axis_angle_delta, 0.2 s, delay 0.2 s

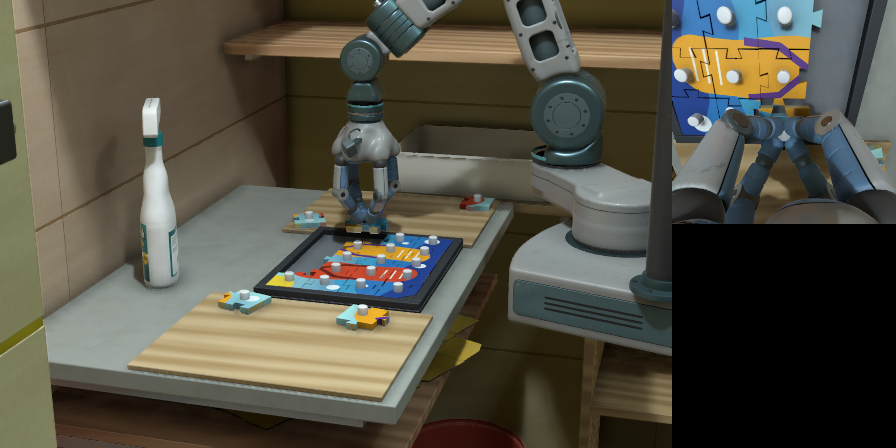R 498 3 65, 0 0 -100, 88 -47 0, 9, tips 0 -13 157, 14 0 157, 0 15 157, -14 0 157. Base. Camera -466 1528 614, 53 -79 -30, -83 -55 -2

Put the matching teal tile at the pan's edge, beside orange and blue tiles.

position: -0.1 -0.1 -1.4; rotation: 0.01 -0.01 -1.00 0.5; gripper: 0.0; thumb: 0.0 0.6 -0.3; index: -1.3 0.1 -0.6; middle: 0.0 -1.2 -0.6; ring: 1.2 0.1 -0.7
